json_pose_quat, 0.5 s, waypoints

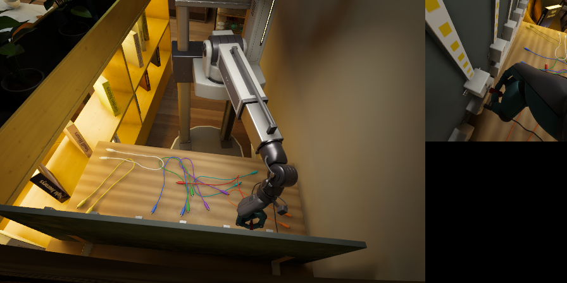R 755 13 156, 50 20 -84, -15 -94 -31, 0, tips 17 36 105, 20 56 104, 7 33 70, -8 28 63, -17 31 56. Base. Camera 907 -211 899, -57 15 -81, 12 99 9
{"arm": {"position": [0.755, 0.013, 0.156], "rotation": [0.133, -0.954, 0.112, -0.245], "gripper": 0.000, "thumb": [0.017, 0.036, 0.105], "index": [0.020, 0.056, 0.104], "middle": [0.007, 0.033, 0.070], "ring": [-0.008, 0.028, 0.063], "little": [-0.017, 0.031, 0.056]}, "base": [0.000, 0.000, 0.000]}

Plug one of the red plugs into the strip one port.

{"arm": {"position": [0.758, 0.012, 0.156], "thumb": [0.019, 0.051, 0.095], "index": [0.023, 0.039, 0.091], "ring": [-0.009, 0.029, 0.063], "little": [-0.016, 0.031, 0.057]}}
